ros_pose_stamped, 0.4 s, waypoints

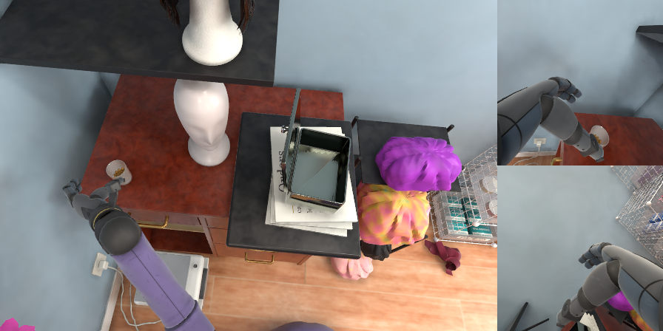R 493 -164 1123, 71 71 1, 70 -70 -11, 83, tips 17 -11 104, 26 92 107, 7 92 107. L 524 664 931, 81 14 -57, 20 -98 4, 83, tips 17 11 104, 26 -92 107, 7 -92 107. Camera 273 307 1601, 45 1 -89, 9 -100 3
right_pose: {position: {x: 0.4935, y: -0.1643, z: 1.1225}, orientation: {x: -0.664, y: -0.234, z: -0.642, w: 0.305}}
right_gripper: {position: 0.0826}
right_thumb: {thumb_x: 0.0167, thumb_y: -0.0108, thumb_z: 0.1042}
right_index: {index_x: 0.0263, index_y: 0.0918, index_z: 0.1066}
right_middle: {middle_x: 0.0072, middle_y: 0.0918, middle_z: 0.1066}
left_pose: {position: {x: 0.5242, y: 0.6636, z: 0.9306}, orientation: {x: -0.881, y: -0.097, z: -0.463, w: 0.026}}
left_gripper: {position: 0.0826}
left_thumb: {thumb_x: 0.0168, thumb_y: 0.0108, thumb_z: 0.1042}
left_index: {index_x: 0.0263, index_y: -0.0918, index_z: 0.1066}
left_middle: {middle_x: 0.0072, middle_y: -0.0918, middle_z: 0.1066}

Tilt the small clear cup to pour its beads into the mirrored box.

right_pose: {position: {x: 0.4935, y: -0.1642, z: 1.1226}, orientation: {x: -0.663, y: -0.233, z: -0.642, w: 0.306}}
left_pose: {position: {x: 0.5189, y: 0.6786, z: 0.8664}, orientation: {x: -0.881, y: -0.086, z: -0.464, w: 0.045}}
left_index: {index_x: 0.0263, index_y: -0.0917, index_z: 0.1066}
left_middle: {middle_x: 0.0072, middle_y: -0.0917, middle_z: 0.1066}
